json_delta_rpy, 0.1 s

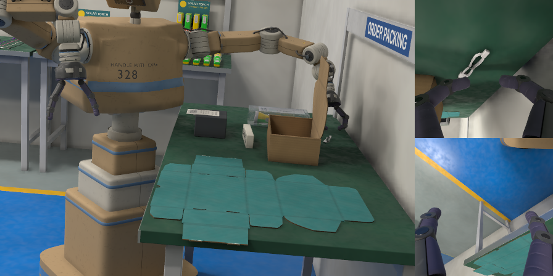R 330 -373 912, 20 0 -98, 0 100 0, 126, tips 0 -74 146, 0 74 147. L 509 571 815, 50 -18 -85, 39 92 3, 40, tips 0 30 131, 0 -27 130. Base. Camera 1968 -1189 1347, -75 61 -26, 61 79 8

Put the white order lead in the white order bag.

{"left": {"position": {"x": -1.7, "y": -0.4, "z": -1.4}, "rotation": {"roll": 0.3, "pitch": 0.1, "yaw": -2.4}, "grip": 0.32, "thumb": {"thumb_x": 0.0, "thumb_y": -5.4, "thumb_z": -2.8}, "index": {"index_x": 0.0, "index_y": -1.4, "index_z": -0.1}}}
